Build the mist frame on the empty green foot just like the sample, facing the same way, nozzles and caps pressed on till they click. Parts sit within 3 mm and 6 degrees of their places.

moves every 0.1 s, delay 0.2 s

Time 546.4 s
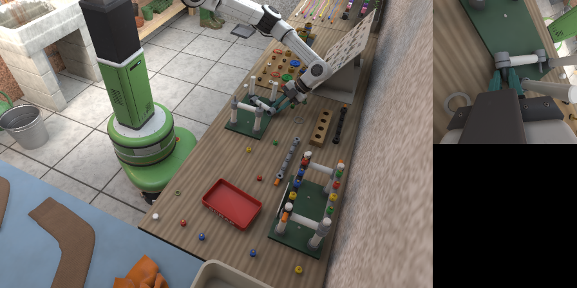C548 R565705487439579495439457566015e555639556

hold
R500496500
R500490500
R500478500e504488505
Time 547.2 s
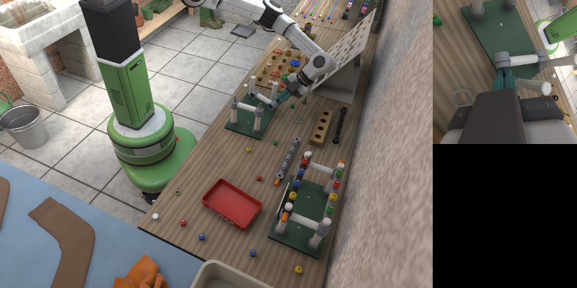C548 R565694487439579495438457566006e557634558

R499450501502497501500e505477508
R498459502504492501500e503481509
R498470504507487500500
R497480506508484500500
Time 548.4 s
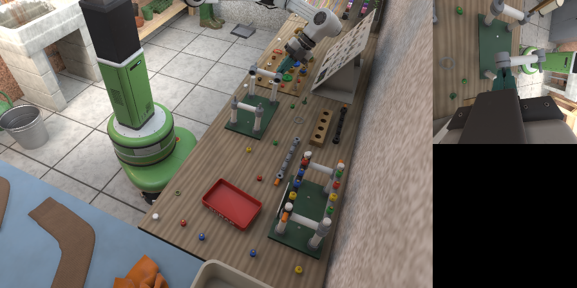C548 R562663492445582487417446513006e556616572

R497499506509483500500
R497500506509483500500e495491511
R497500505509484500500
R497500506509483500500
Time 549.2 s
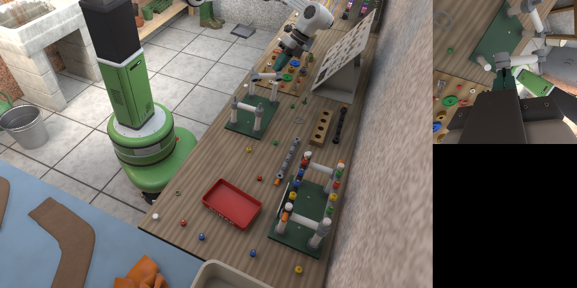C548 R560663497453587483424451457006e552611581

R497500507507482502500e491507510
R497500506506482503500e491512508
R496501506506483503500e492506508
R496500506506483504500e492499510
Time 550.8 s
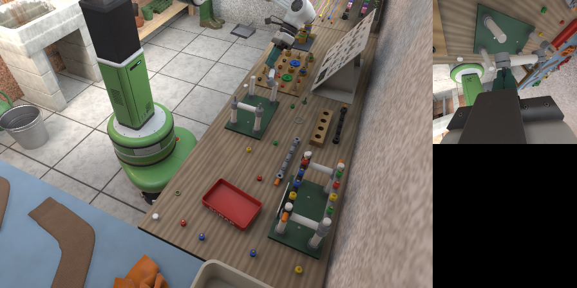C548 R554663507455580461517465408006e535615598

R497499504499483509500
R497499504498483509500
R497499504497483509500
R497499504497483509500
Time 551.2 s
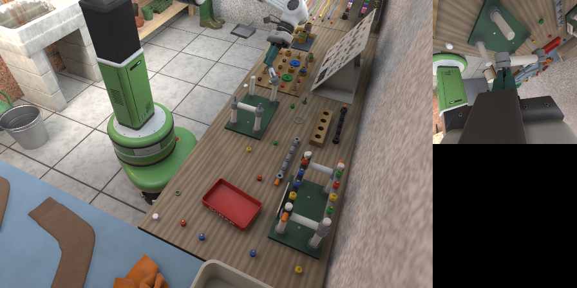C548 R553663509457574449545468416006e528617603

R498499504497483508500
R498499504497483508500
R498498504497484509500
R498498504497484509500e475506509
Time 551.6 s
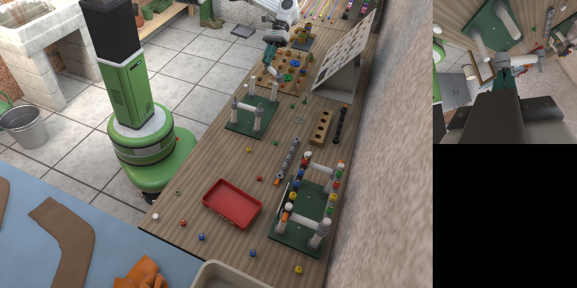C548 R552663510463567435568472432006e517622607

R498499504497483508500e473506508
R498499504497483508500e472508507
R498499504496483508500e472508506
R499499505496483509500e472507505
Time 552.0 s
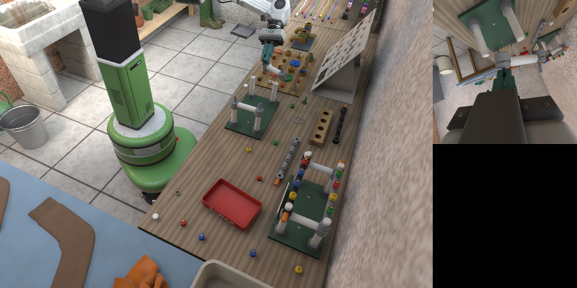C548 R551662512474558423587480455006e503626612

R499499506497483509500
R499499505497483508500
R499500505497483508500
R499499505497485508500
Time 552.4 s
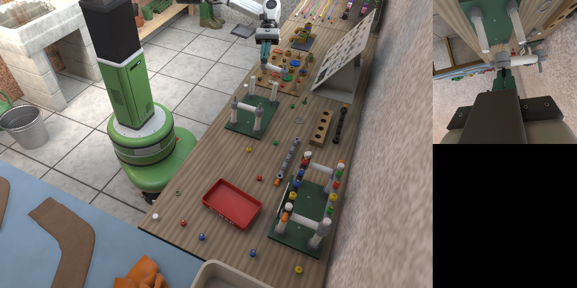C548 R550662514486552416597489477006e494628613

R500499504498487506500
R500500503498491504500
R500500502499496502500
R500500500500499501500
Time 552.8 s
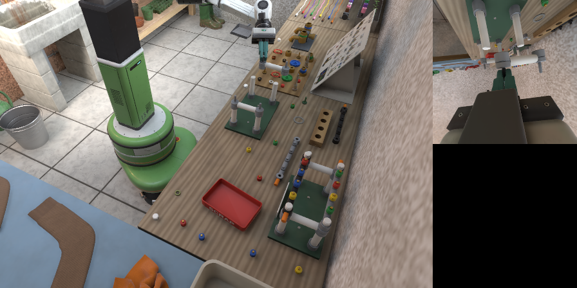C548 R550662516499548412600499498006e483630614

hold
hold
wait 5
R495500497
R489500492
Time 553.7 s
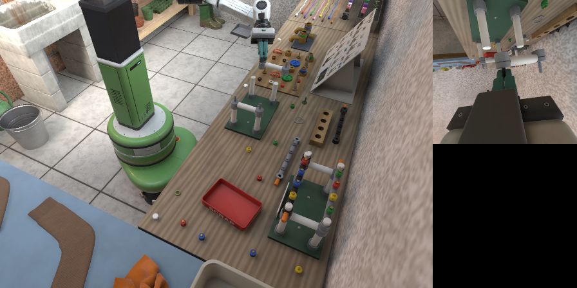C548 R550662516500548412600500500006e481631614

R482502485
R478504482
R483508486
R491511493
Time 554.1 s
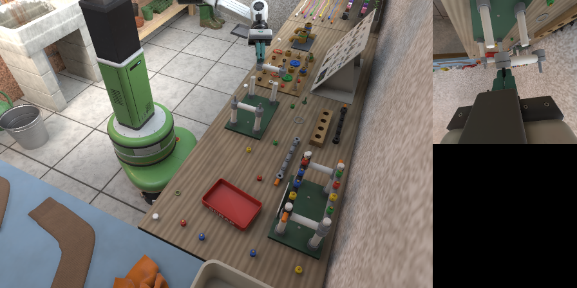C548 R546663513500548412600500500006e480631614

R496511497
R499509499
R500508500
R500508500
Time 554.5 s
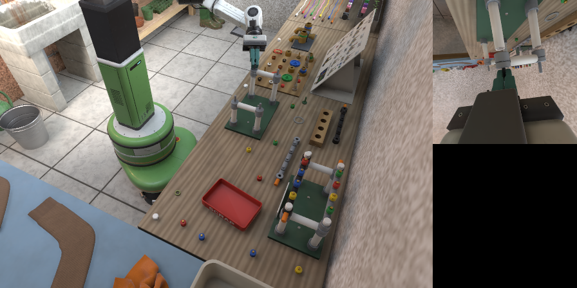C548 R541667509500548412600500500006e477634613

R500505500
hold
hold
R500503500
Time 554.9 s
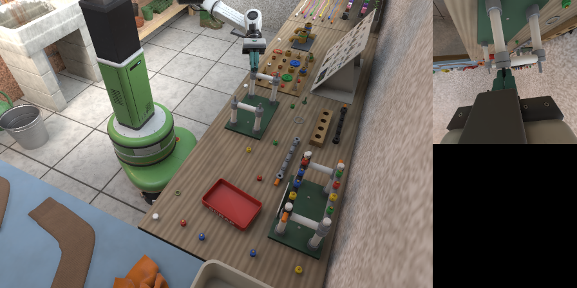C548 R541670509500548412600500500006e477636612

R500506500
R500507500
R500506500
R500504500
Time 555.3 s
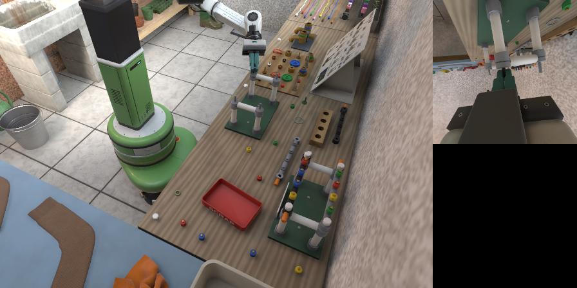C548 R541672509500548412600500500006e477636612

hold
hold
R500501500500500500533
hold
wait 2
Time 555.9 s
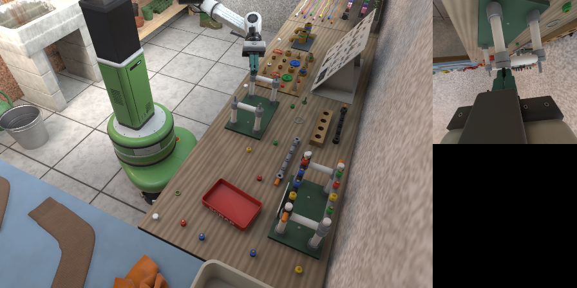C548 R541673509500548412600500500006e476637611

hold
hold
hold
hold
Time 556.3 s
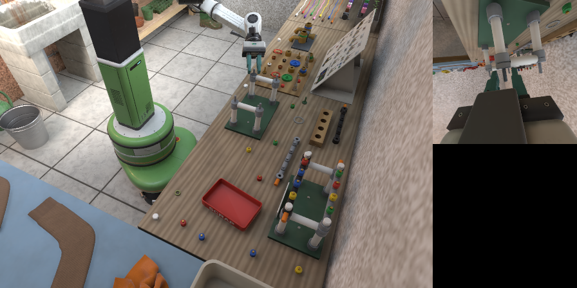C548 R541673509500548412600500500034e476638611

R499496500e502494503
R500490500e502491505
R501480498501500500500
R502469493502501499500
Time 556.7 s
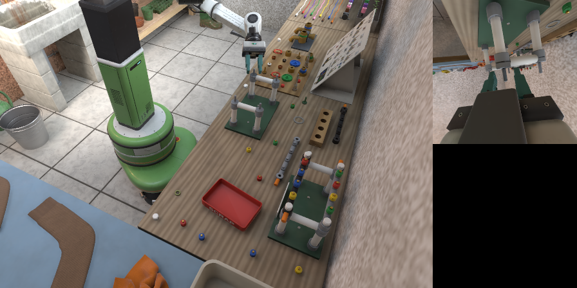C548 R541673509500548412600500500039e477637612

R505471482506502498500
R509486466512505498500
R513501455515506497500
R514509451516507496500
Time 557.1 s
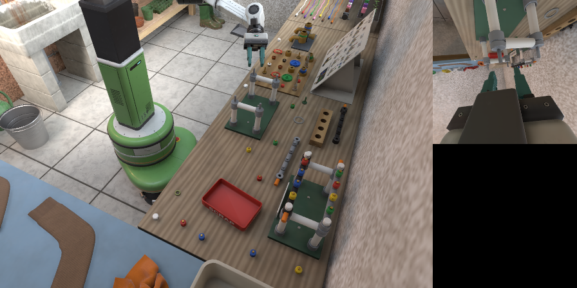C548 R542662505499552414600499498039e485628615

R514512451516507495500e597468458
R515514451516507495500e584488447
R516514452516506495500e573497438
R516513452517506496500e567491432
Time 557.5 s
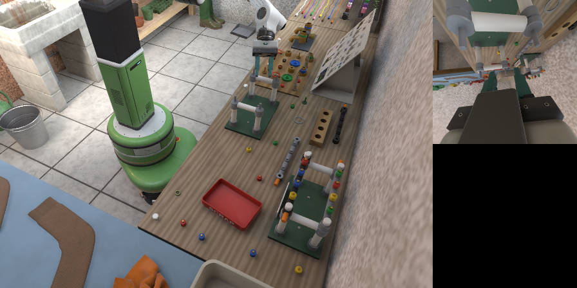C548 R548665485494570429599495487039e526613605

R516512452517506496500e558491426
R515512452517507495500e547497423
R514512452516507495500e538493421
R515512452516507495500e530487418
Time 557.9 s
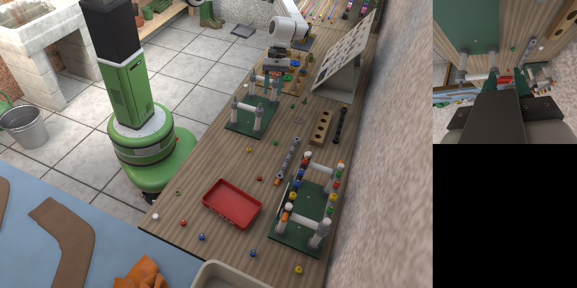C548 R555671465493586449597494476039e555610577

R515511452517507495500e522486417
R515511452517507496500e513488416
R515513453516507496500e504493418
R516516455515506495500e496497419
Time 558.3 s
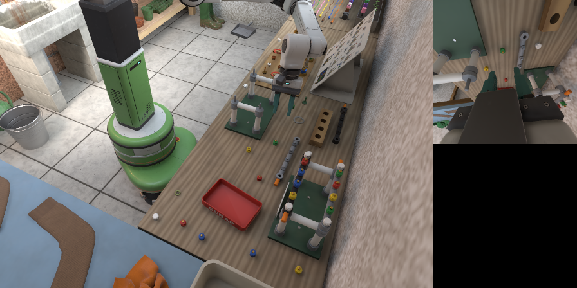C548 R562676444495596472594495465039e568606542

R513524462513505496500e491503431
R509531472510504497500
R506531484506503498500
R503523493
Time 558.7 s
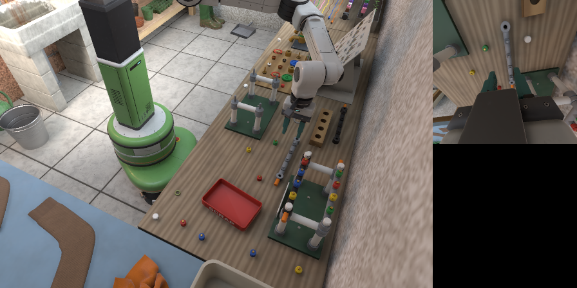C548 R568683425498600495590499456039e568605509

R501514499
R500506501
hold
R500500500
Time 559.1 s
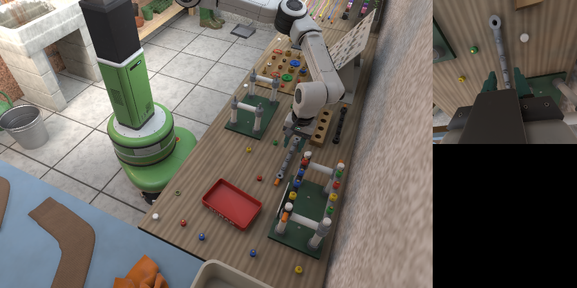C548 R570693421500600500589500454039e565611500

R500500500
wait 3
R499505501
R498511501
R498517501500501500500
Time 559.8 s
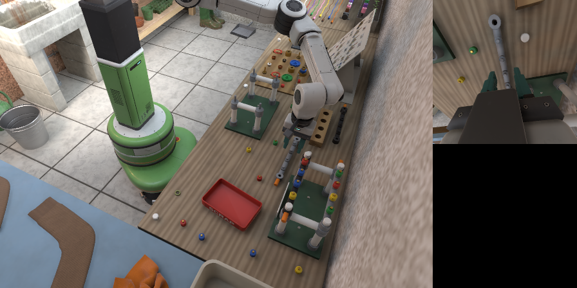C548 R570694421500600500589500454039e565611500

R499521500
R499524500
R499523500e496510495
R500519500e496508495
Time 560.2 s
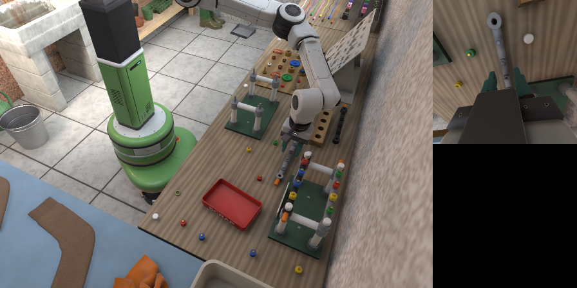C548 R569701421500600500588500453039e564616499

R500512500
R500507500
hold
hold
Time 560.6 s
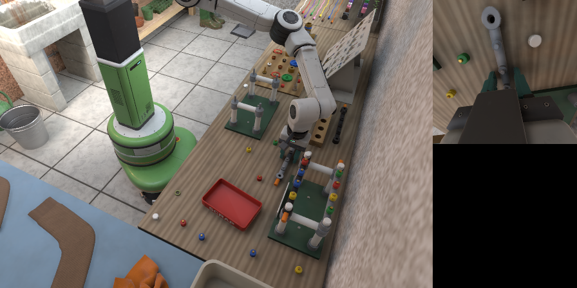C548 R569709421500600500588500453039e562620498

hold
hold
R500500500500500500494
hold
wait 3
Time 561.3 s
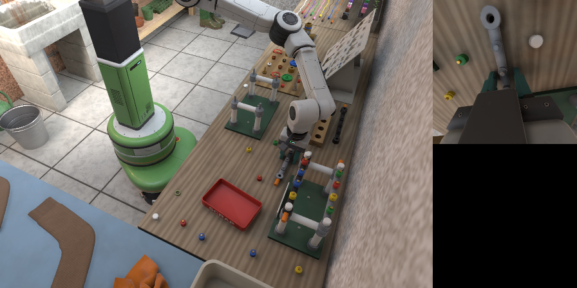C548 R569710421500600500588500453039e562620498

R500499500500500499494
hold
R500499500500500500494
hold
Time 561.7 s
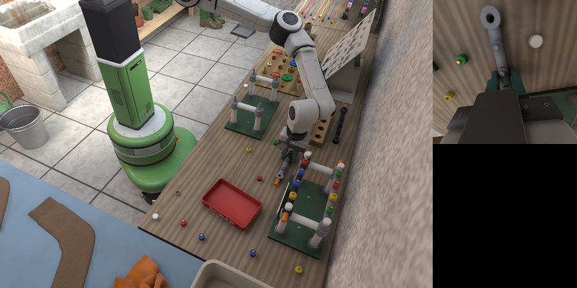C548 R569710421501600500588499453027e562620497

R499500500500500500494
hold
R499500500500500500494
R500500500
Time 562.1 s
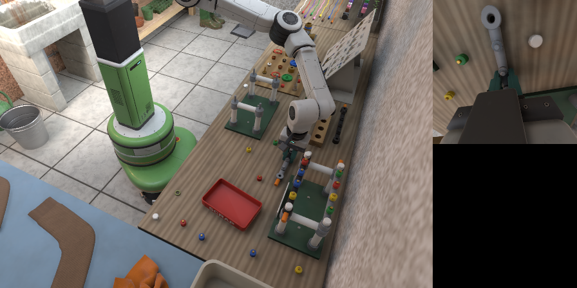C548 R569710421500600500588500453017e562620498

R500500500500500500494
hold
Re499507503
Re498514505
Re497517506
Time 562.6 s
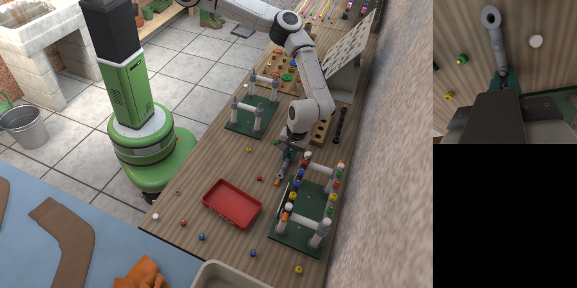C548 R569710421500600500588500453017e562620497

Re495520506
R499498500e495518505
R500492500e498510505
R500482500
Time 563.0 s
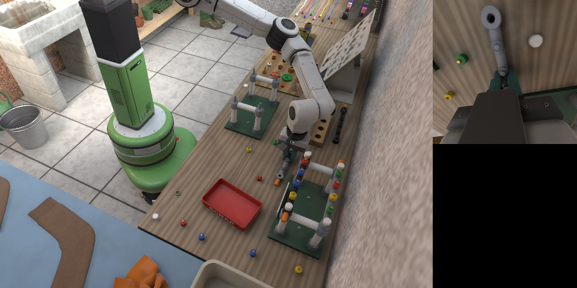C548 R569710421500600500588500453017e561627500

R500468500
R500456500
R500448500e510472504
R499446502500502501500
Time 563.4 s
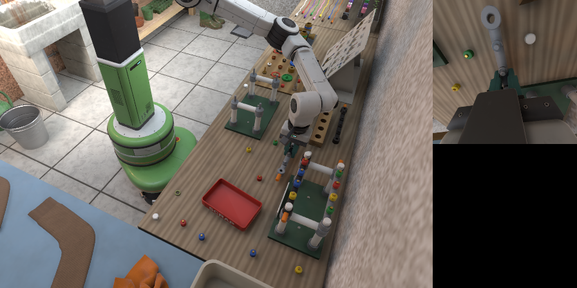C548 R569700421500600500588499453017e561627502

R498448506500507501500
R496455510501513500500
R495466512501517500500
R495476514500518500500e506484515
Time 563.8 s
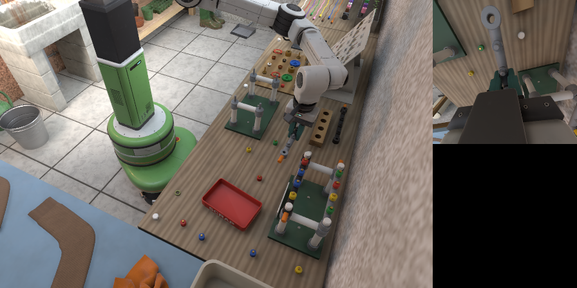C548 R569678423500600499585500447017e565616505

R495483515500519500500e505487515
R494486515500520500500e504487513
R494490514500520501500e504487515
R495492515500519501500e503492513
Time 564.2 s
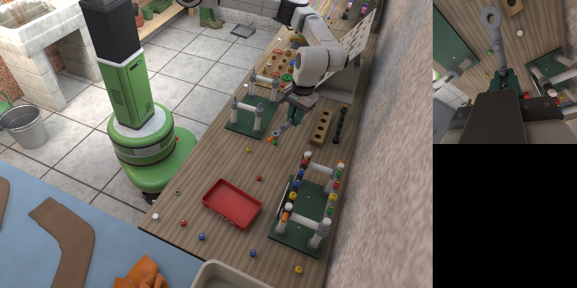C548 R566668429501600500567500426017e568610511

R495493515500519500500e502497513
R494493515500519500500e502496513
R494495515500519500500
R495496515500519500500
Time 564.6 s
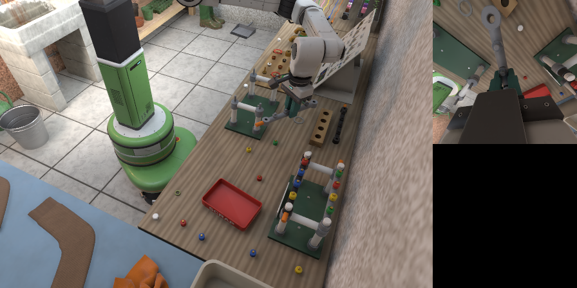C548 R564665435500600500543500410017e569606517

R495496515500519500500
R494496515501519500500
R494496515501519500500
R494496514500520501500e501494514
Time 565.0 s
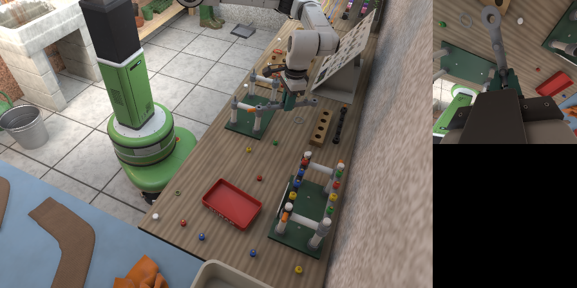C548 R562663442500600500516500401017e570605523

R495496515500520501500e500496513
R495496515500519500500e500497514
R495497515500519500500e500496515
R494497515500519500500
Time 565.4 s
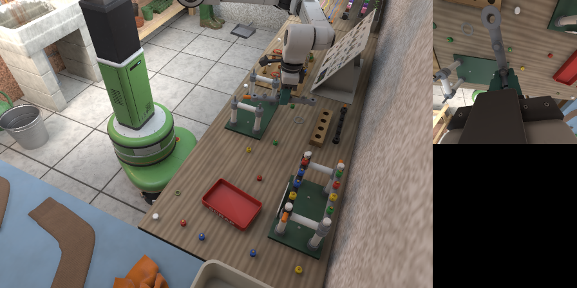C548 R559661448500600500486500401017e570604529

R495495515500519500500
R494496514500519500500
R495496515501519500500
R494496515501519500500
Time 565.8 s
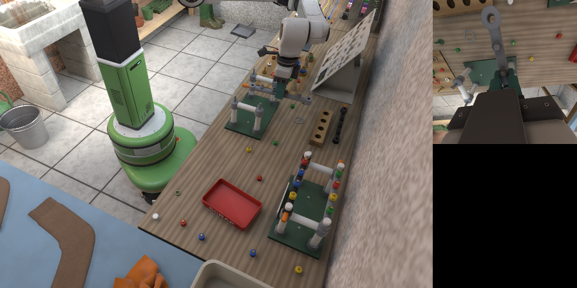C548 R557660454500600500459500409017e570602535

R494496515500519500500
R494496514500520501500e498497513
R495496515500520501500e498494515
R495497515500519500500
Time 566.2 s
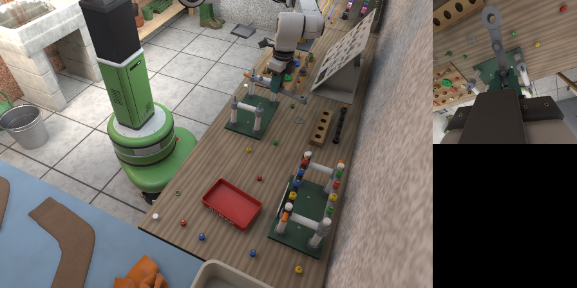C548 R555659460500600500435500424017e569602541

R495497515500519500500
R494495514500519500500
R494496515500519500500e496504513
R495496515500519500500e496510514
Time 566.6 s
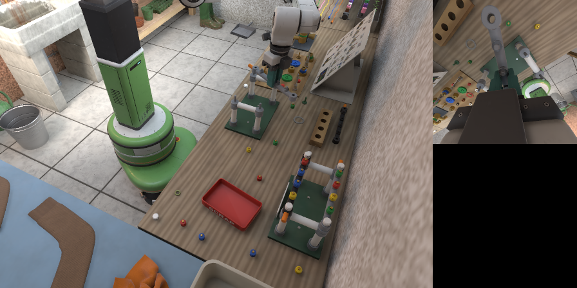C548 R552657468500600500414500449017e568600548

R495497515500519500500e496510514
R494497515501519500500e496512512
R495495514500519500500e495509511
R494497514500520500500
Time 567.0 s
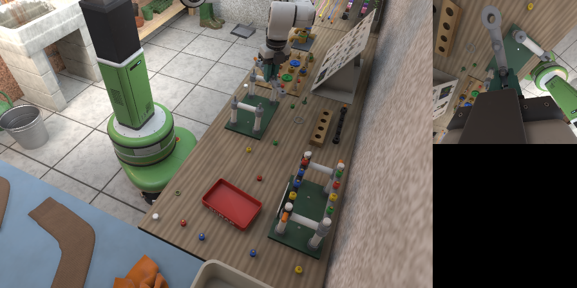C548 R550656473500600500404500472017e566603553

R495497515500520500500e495506514
R495495515500519500500e495505515
R494496515500519500500e495502515
R494496515501519500500e495500513
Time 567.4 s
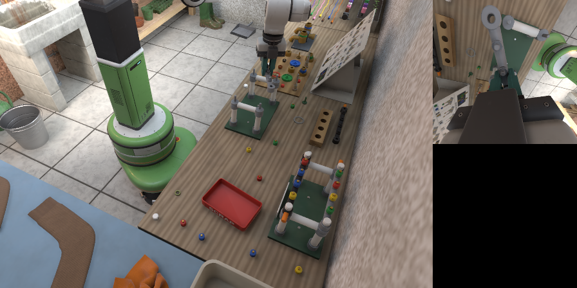C548 R548655479500600500400500501017e564606559

R494496515501519500500e495499515
R495497514500518500500e494500515
R496497511500516500500e495506511
R497497508500512500500e496506507
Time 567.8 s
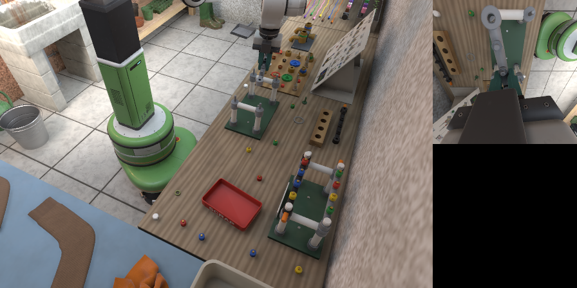C548 R545653486500600501404500529017e562607565

R498499505500506500500e497504504
R499499503500502500500
hold
hold
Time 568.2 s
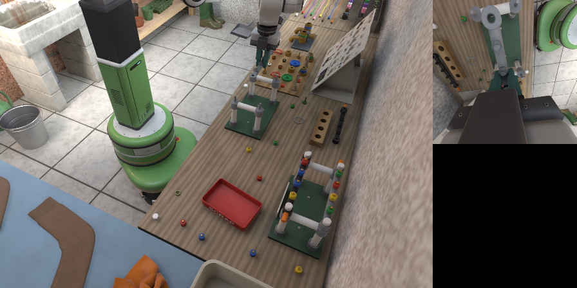C548 R544652489501600500410500543017e560609568

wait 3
R500500500500501500500
hold
R500499500500500500500
hold
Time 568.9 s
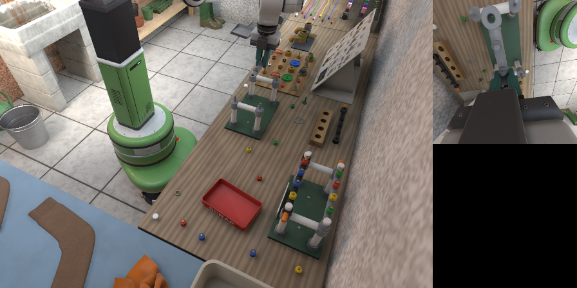C548 R544653489500600500410500544017e560609568

hold
R502504496e502494498
R506508491e504495494
R511514484e506498486
R514519478e508500482
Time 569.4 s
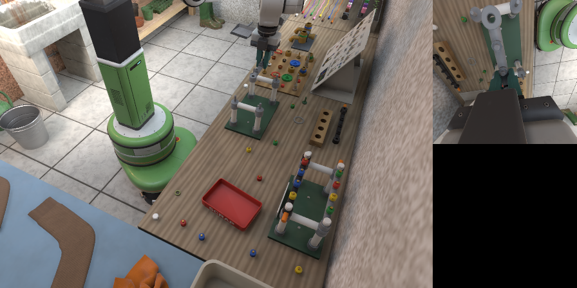C548 R545654488501600500410500543017e560608568

R515522477e507505480
R513521480e506508484
R509518487
R504516494
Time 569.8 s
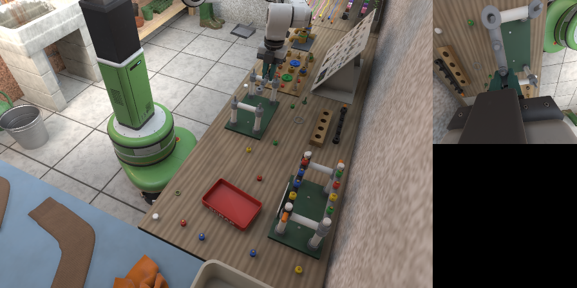C548 R551662479500600501410500543017e563608561

R501511498
R500508500
R500507501
R500508500
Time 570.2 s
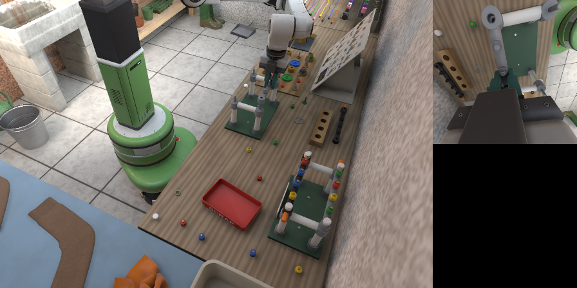C548 R553668477500600500410500543017e564612558

R499505500
hold
hold
hold
